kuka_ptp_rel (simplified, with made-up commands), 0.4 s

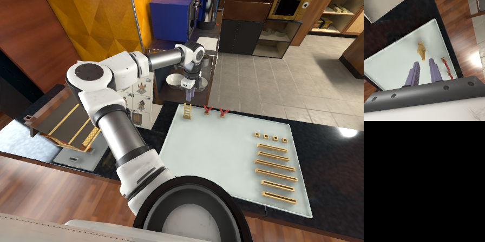R joints -52 105 97 95 76 82 -110, 774 44 167, 0 1 -100, 93 -36 0, 24. Torso joints 665. Base. Head 8 52. Camera 244 10 649, 61 9 -79, 14 -99 0

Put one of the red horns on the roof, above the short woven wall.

PTP_REL {A1 11.43, A2 -3.95, A3 4.86, A4 -7.25, A5 2.40, A6 -3.37, A7 -14.05}
